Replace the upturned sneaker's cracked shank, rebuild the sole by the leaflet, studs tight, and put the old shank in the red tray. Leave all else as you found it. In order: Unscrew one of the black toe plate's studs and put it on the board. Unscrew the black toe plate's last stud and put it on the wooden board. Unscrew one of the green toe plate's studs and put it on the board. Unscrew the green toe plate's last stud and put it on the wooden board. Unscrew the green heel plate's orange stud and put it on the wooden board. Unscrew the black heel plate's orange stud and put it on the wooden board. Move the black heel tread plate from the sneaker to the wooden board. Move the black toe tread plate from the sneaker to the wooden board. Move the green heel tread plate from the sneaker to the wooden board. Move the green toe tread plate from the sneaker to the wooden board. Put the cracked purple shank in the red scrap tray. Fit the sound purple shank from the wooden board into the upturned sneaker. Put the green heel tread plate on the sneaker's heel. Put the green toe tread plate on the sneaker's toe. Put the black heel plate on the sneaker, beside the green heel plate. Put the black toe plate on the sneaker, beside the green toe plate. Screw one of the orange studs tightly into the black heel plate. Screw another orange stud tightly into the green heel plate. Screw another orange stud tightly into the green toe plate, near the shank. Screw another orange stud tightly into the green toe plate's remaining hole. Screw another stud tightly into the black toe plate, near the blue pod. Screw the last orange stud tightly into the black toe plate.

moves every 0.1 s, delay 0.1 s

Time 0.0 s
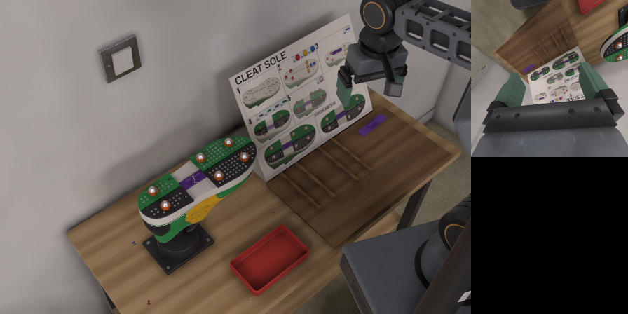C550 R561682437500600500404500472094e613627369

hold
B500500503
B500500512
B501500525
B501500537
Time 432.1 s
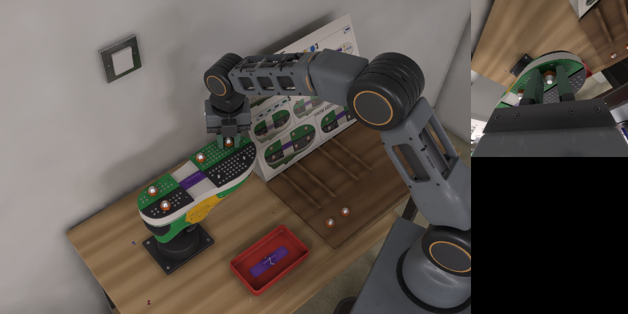C550 R492728446500600500600500509020e557646401

hold
R500500501500504500500
R500500501500524500500
R500500501500546500500
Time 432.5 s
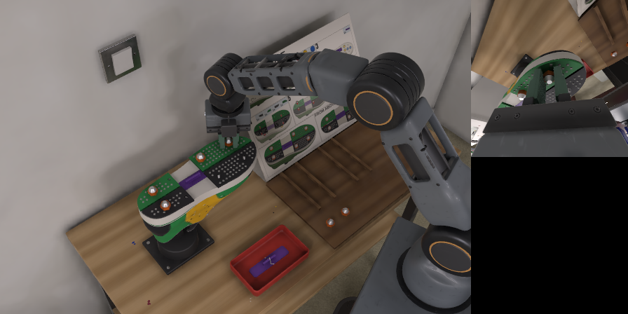C550 R492728446500600500600500501018e557646401

R500500501500556500500
R500500500500557500500
R500500500500556500500
R500500500500557500500
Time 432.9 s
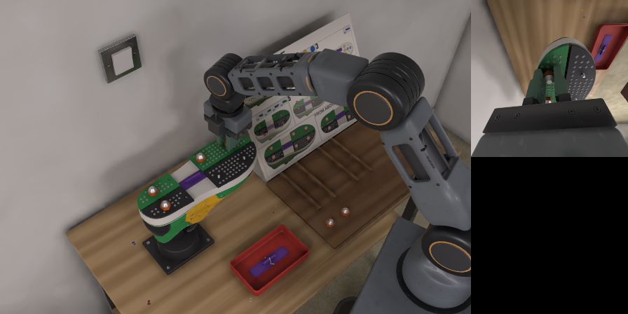C550 R492728446500600500568500427018e557646401

R500500500500557500500
R500500500500557500500
R500500500500556500500
R500500500500556500500
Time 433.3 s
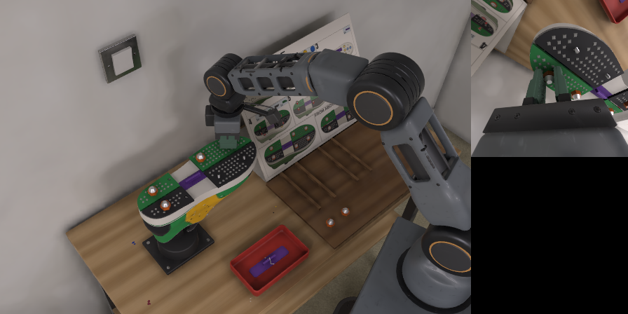C550 R492728446500600500487500401018e557646401

R500500500500557501500
R500500500500557501500
R500500500499557501500
R500500500499557501500
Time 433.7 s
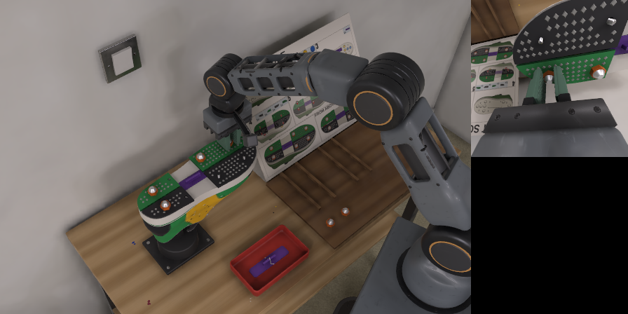C550 R492728446500600500416500446018e557646401

R500500500500556500500
R500500500500556500500
R500500500500557501500
R500500500500557501500
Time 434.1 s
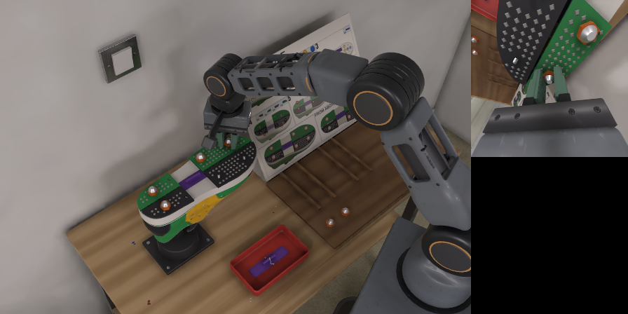C550 R492728446500600500404500529018e557646401

R500500500500556501500
R500500500500556501500
R500500500500557500500
R500500500500557500500
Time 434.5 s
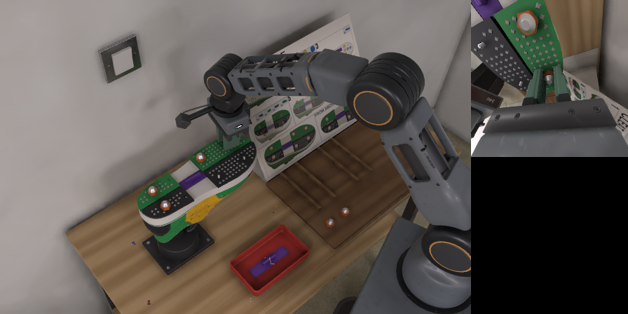C550 R492728446500600500461500592018e557646401

R500500500500556500500
R499500500499552501500
R499500500499533501500
hold
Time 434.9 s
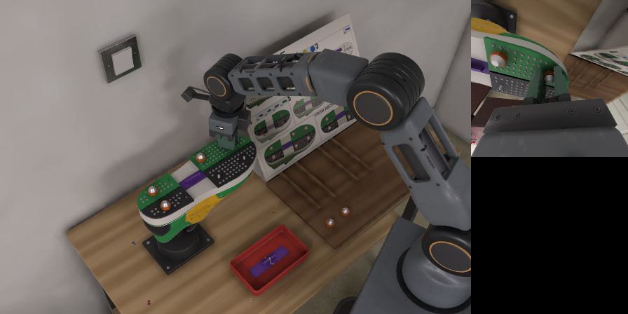C550 R492728446500600500538500592018e557646401

hold
R500500501500500500500
hold
hold
R500500500500500500510
R499500500500500500509
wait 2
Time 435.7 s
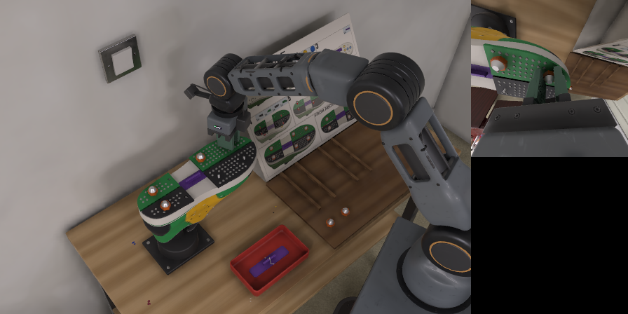C550 R492728446500600500543500590018e557646401

hold
hold
R501500500500496500500
R501500500500475500500
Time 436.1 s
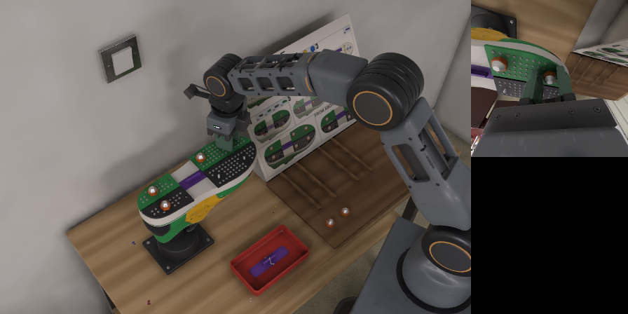C550 R492728446500600500542500591027e557646401

R500500501500454500500
R500500500500446500500
R500500500500444500500
R500499500500443500500
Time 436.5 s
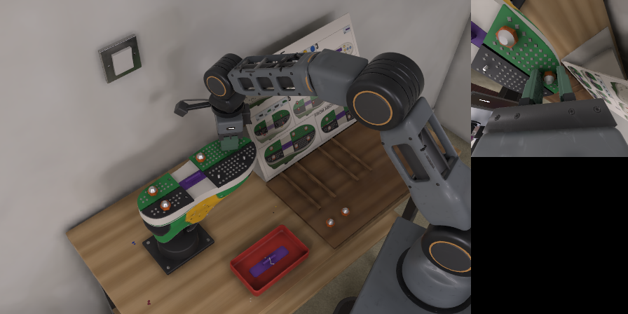C550 R492729446500600500475500597027e557646401

R500500500500443500500
R500500500500443500500
R500500500500443500500
R500500500500444500500
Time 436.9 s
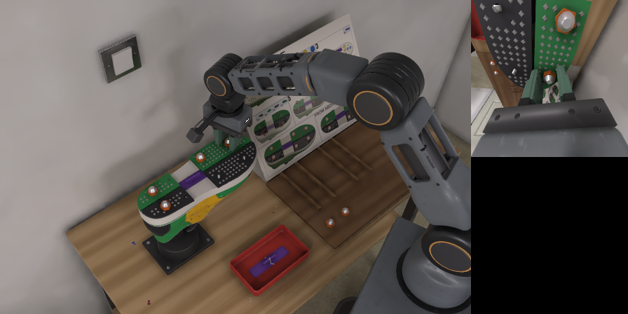C550 R492728446500600500409500542027e557646401

R500500500500444500500
R500500500500443500500
R500500500501443500500
R500500500501444500500
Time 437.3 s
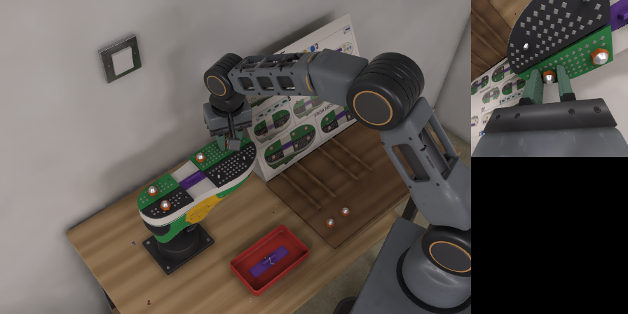C550 R492728446500600500409500458027e557646401

R500500500500443500500
R500500500500443500500
R500500500500444500500
R500500500500444500500
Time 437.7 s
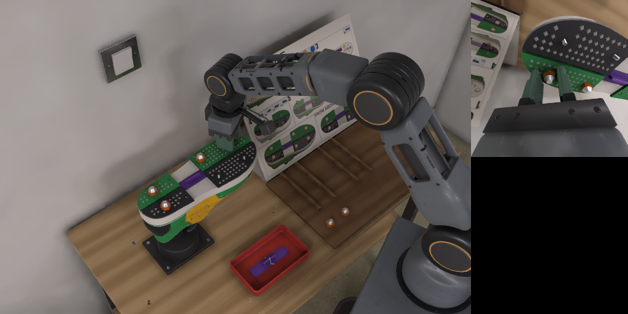C550 R492728446500600500474500403027e557646401

R500500500501443500500
R500500501501443500500
R500500500500444500500
R500500500500444500500
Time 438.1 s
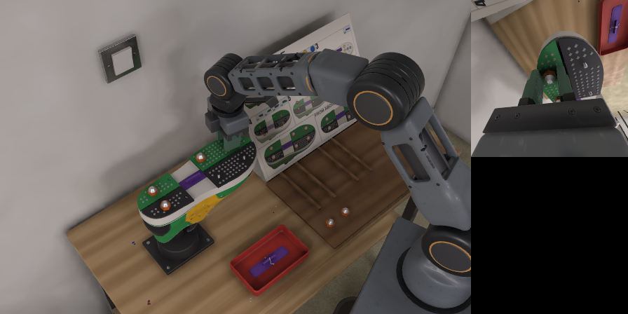C550 R492728446500600500557500418027e557646401

R500500500501443500500
R500499500501443500500
R500500500500448500473
R500500500500468500500
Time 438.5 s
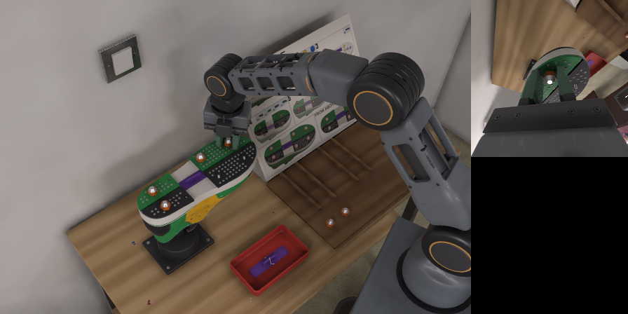C550 R492728446500600500599500490027e557646401

R500500500500489500500
hold
R500500500500500500500
hold
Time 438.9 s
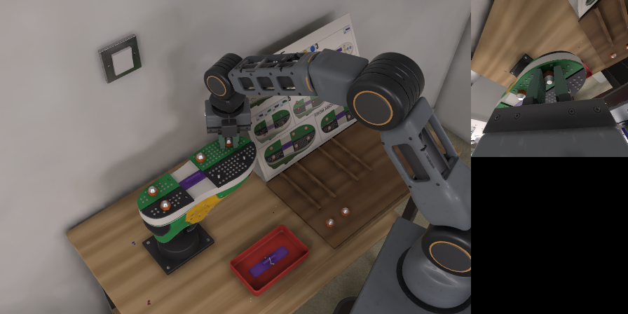C550 R492728446500600500600500509018e557646401

R500500500500504500500
R500500500500524500500
R500500500500546500500
R500500500500555500500
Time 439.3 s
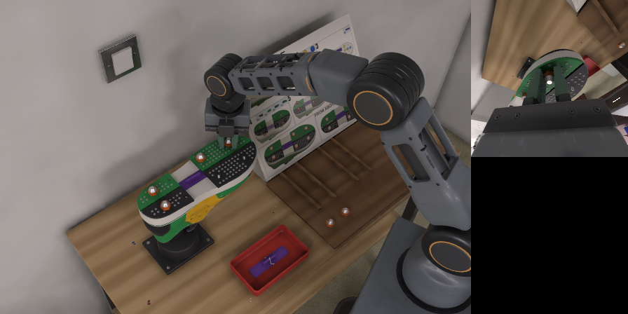C550 R492728446500600500599500483018e557646401

R500500500500556500500
R499500500500556500500
R499500500500557500500
R499500500500557500500
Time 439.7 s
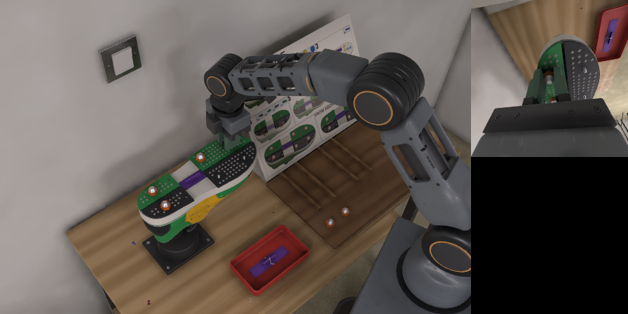C550 R493728446500600500551500414018e557646401

R499500500500557501500
R499500500500556501500
R499500501500557501500
R499500501500557501500
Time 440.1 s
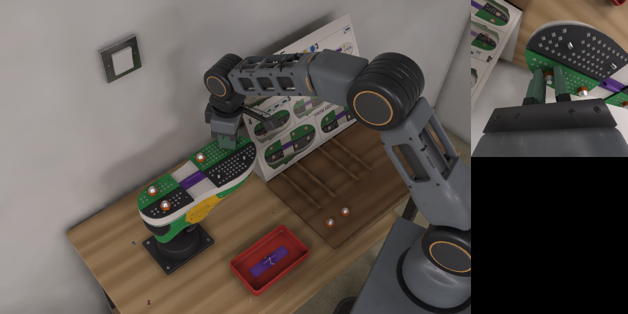C550 R493729446500600500467500406018e557646401

R499500501500556500500
R499500501500556500500
R499500501500557501500
R499500501500557501500
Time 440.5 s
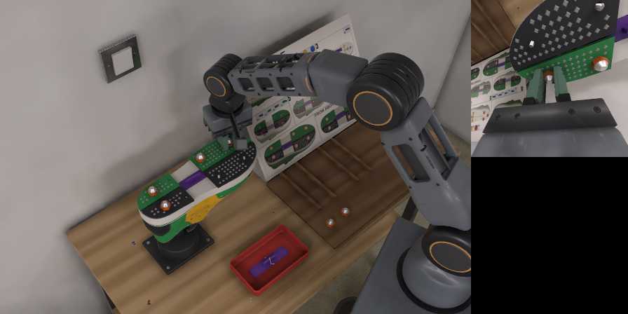C550 R492729446500600500406500465018e557646401

R499500501500557501500
R500500501500557501500
R500500501500557500500
R500500501500557500500
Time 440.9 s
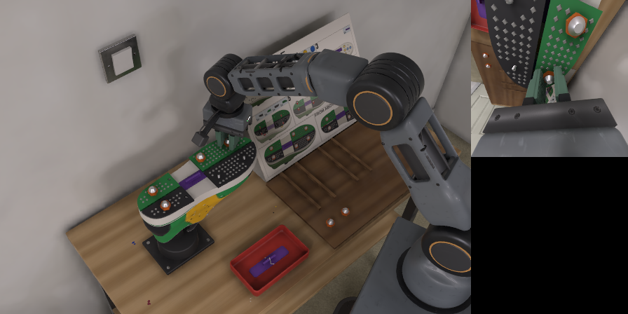C550 R492729446500600500413500549018e557646401

R500500501500557500500
R500500501500556500500
R500500501500557500500
R500500500500557500500
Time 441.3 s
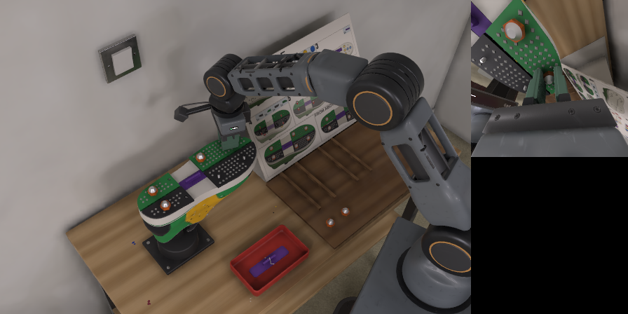C550 R492729446500600500482500598018e557646401

R500500500500553500510
R500500500500532500509
R500500500500511500500
hold
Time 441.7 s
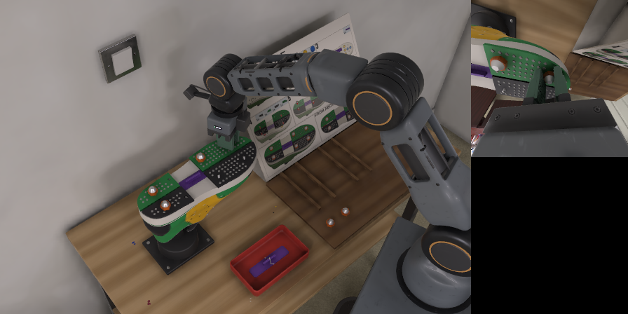C550 R492729446500600500542500591018e557646401

hold
hold
R500500500500496500500
R500500500500476500500
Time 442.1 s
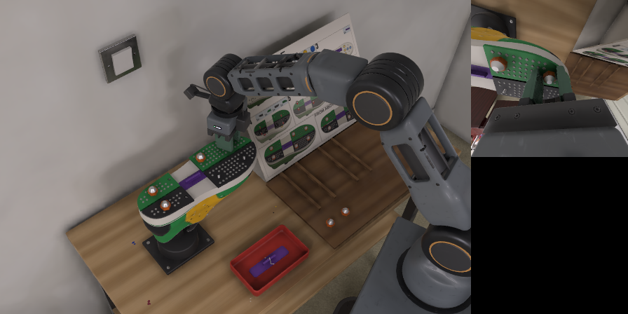C550 R492729446500600500542500591027e557646401

R500500500500454500500
R500500500500445500500
R500500500500444500500
R500500500500443500500
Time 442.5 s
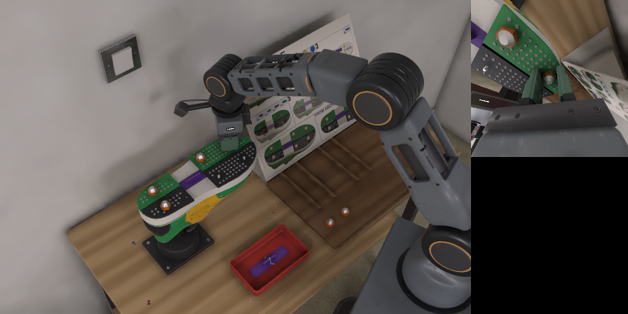C550 R492729446500600500475500597027e557646401

R500500500500443500500
R500500500500443500500
R500499500500443500500
R500499500500444500500
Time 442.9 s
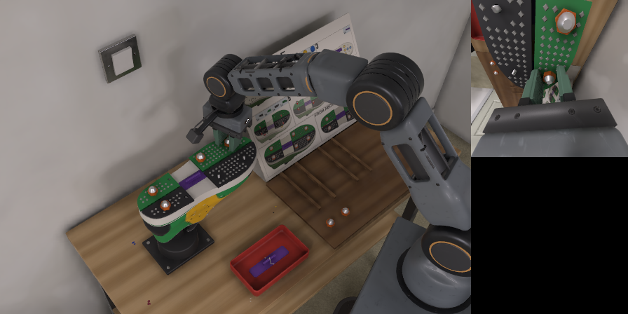C550 R492729446500600500410500543027e557646401

R500500501500444500500
R500500501500443500500
R500500500500443500500
R500500500500444500500
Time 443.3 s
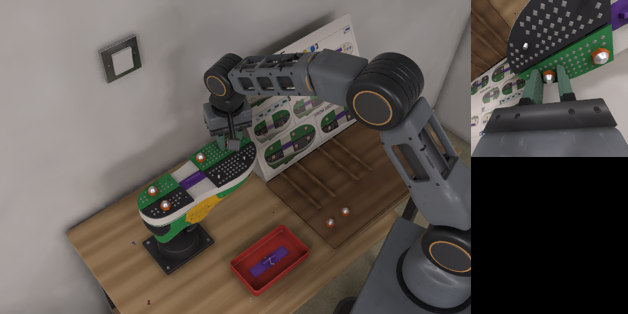C550 R492729446500600500409500458027e557646401

R500500500500444500500
R500500500501443500500
R500500500501443500500
R500500500500443500500
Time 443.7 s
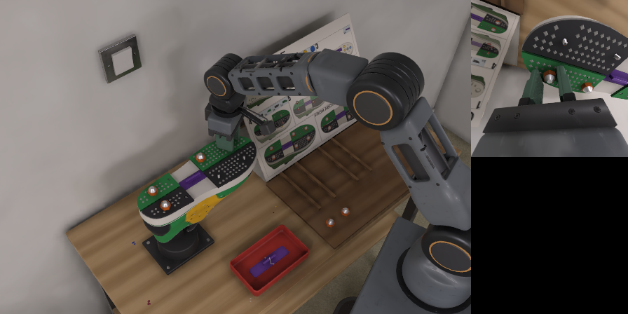C550 R492729446500600500474500404027e557646401

R500500500500443500500
R500500500500444500500
R500500500501444500500
R500500500501443500500
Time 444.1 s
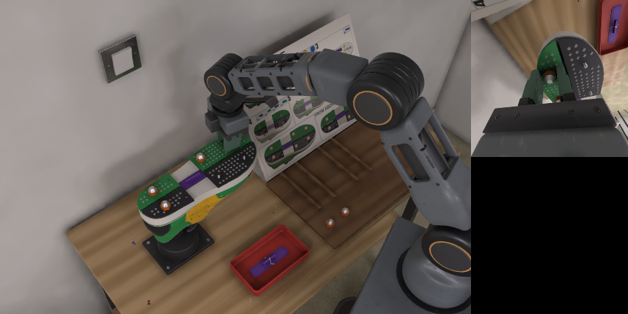C550 R492729446500600500557500418027e557646401

R500500500500443500500
R500500500500444500500
R500500500501448500500
R500500500501468500500
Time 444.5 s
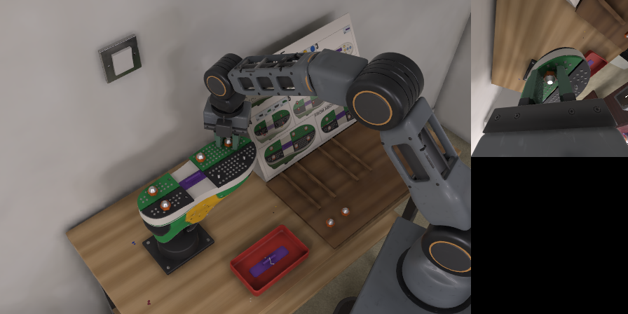C550 R492729446500600500599500490027e557646401

R500500500500489500500
hold
hold
R500500500500500500473
hold
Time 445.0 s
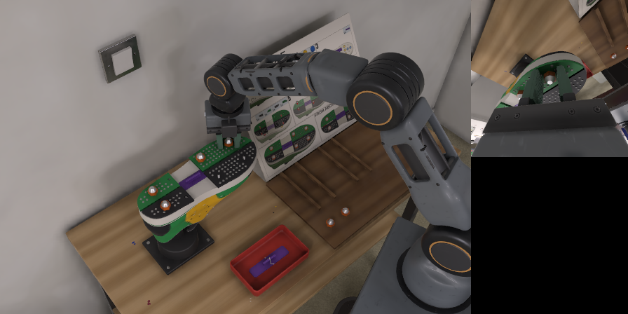C550 R492729446500600500600500509027e557646401

hold
hold
hold
hold
R500499500500505500500
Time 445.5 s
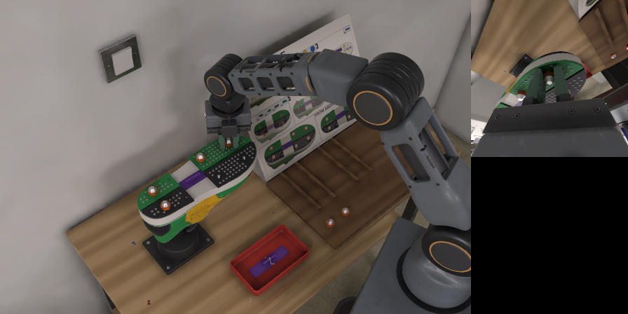C550 R492729446500600500600500509018e557646401

R500499500500525500500
R500499500500545500500
R500499500500554500500
R499499500499557500500
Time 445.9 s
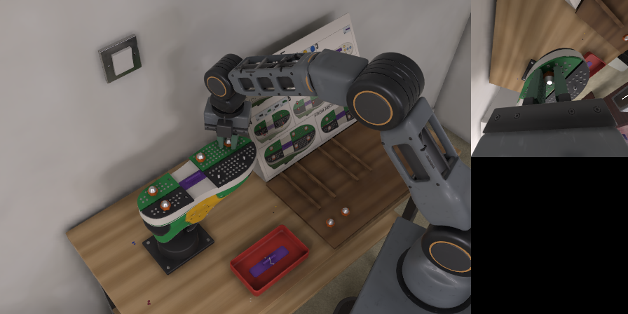C550 R493729446500600500596500473018e557646401

R499500500499557500500
R499500500500556500500
R499500500500557500500
R499500500500557501500
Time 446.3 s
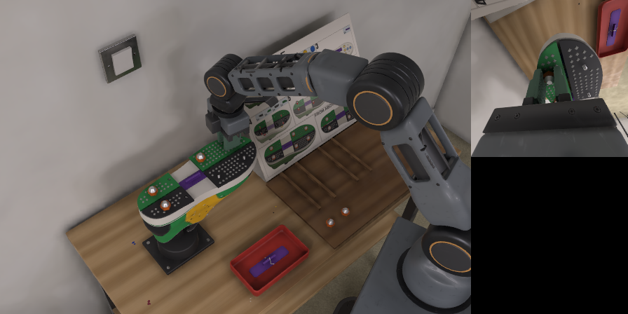C550 R493729446500600500541500409018e557646401

R499500500500557501500
R499500500500557501500
R499500501500556501500
R499499501500556501500
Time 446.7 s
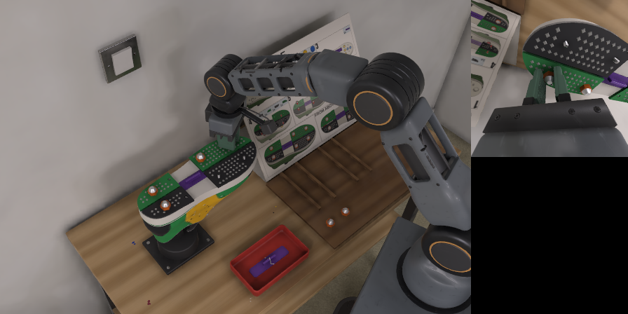C550 R493729446500600500456500410018e557646401

R499500501500557500500
R499500501500557500500
R499500501500556500500
R499499501500557500500
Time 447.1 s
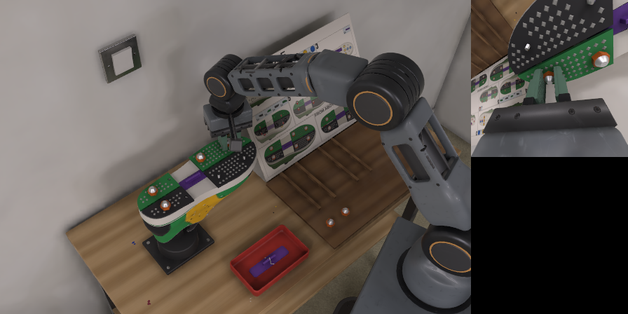C550 R493729446500600500403500475018e557646401

R499499501500557501500
R500500501500556501500
R500499501500557501500
R500499501500557500500
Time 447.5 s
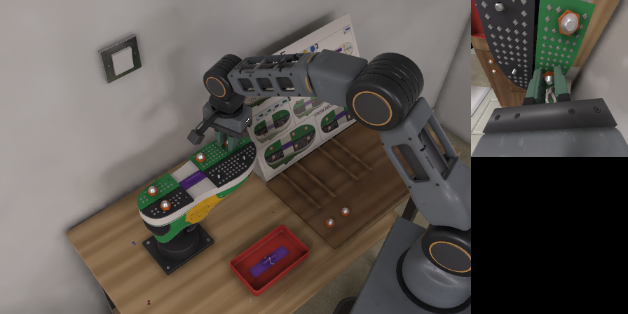C550 R492729446500600500419500558018e556646401

R500499501500556500500
R500500501500556500500
R500500501500557500500
R500500500500553500510
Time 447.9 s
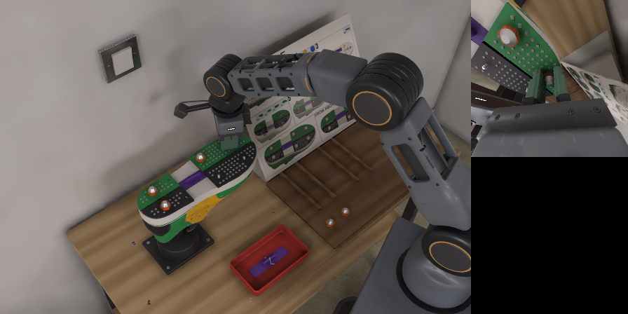C550 R492729446500600500492500600018e556646401

R500500500500533500509
hold
hold
hold
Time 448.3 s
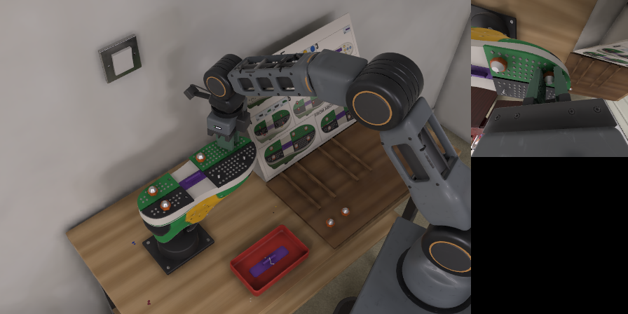C550 R492729446500600500542500591018e556646401

R500500500500500500500
R500500500500496500500
R500500500500477500500
R500500500500456500500
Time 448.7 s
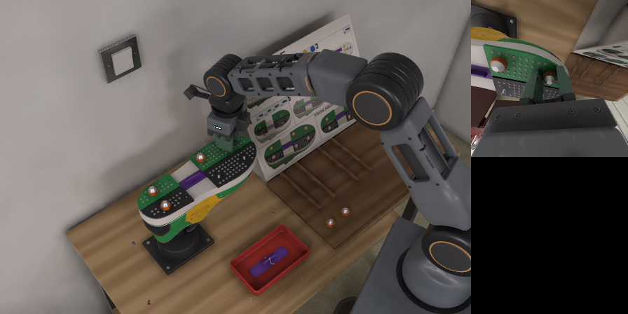C550 R492729446500600500540500592027e556646401

R500500500500447500500
R500499500500446500500
R500499500500446500500
R500500500500446500500
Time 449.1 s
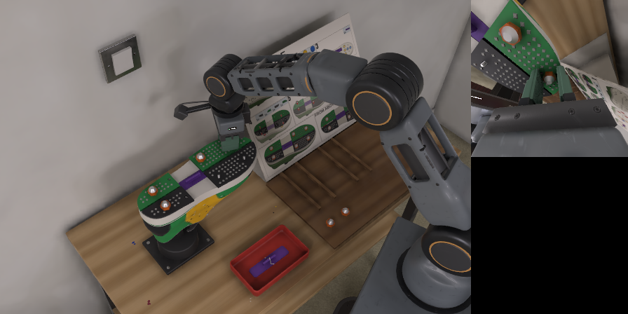C550 R492729446500600500467500594027e556646401

R501500500500446500500
R501500500500446500500
R500500500500446500500
R500500500500446500500
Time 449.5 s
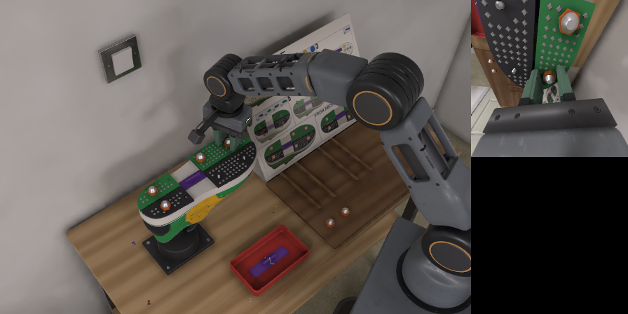C550 R492729446500600500408500539027e557646401

R500500500500445500500
R500500500500445500500
R500500500500446500500
R500500500500446500500
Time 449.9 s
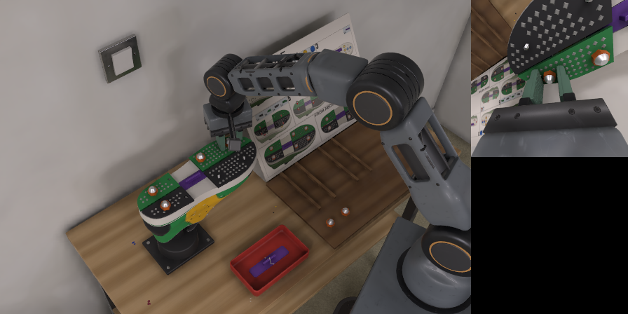C550 R492729446500600500410500457027e557646401

R500500500500446500500
R500500500500446500500
R500500500500446500500
R500500500501445500500
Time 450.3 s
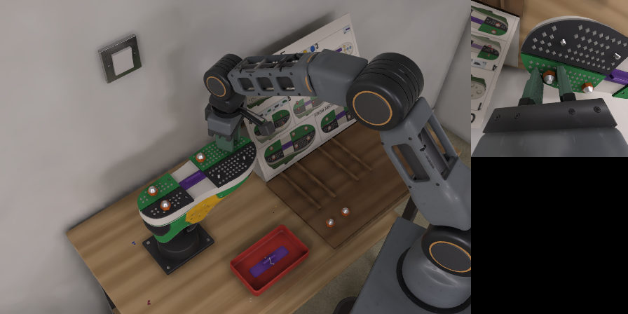C550 R492729446500600500471500404027e557646401

R500500501501445500500
R500500500500449500473
R500500500500469500500
R500500500500490500500
